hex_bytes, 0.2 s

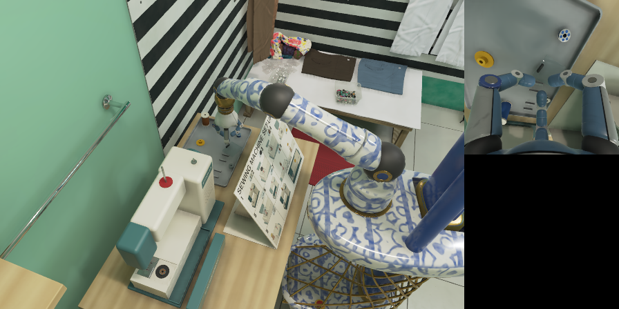R -23 1037 948, 4 100 -2, 84 -4 -54, 24, tips 0 -20 133, 17 10 133, -17 10 133. Base. Camera 1102, 0 77 64, 100 1 0

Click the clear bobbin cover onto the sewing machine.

7FE7F891974A7E18AED49800800800800800800800800800800800800
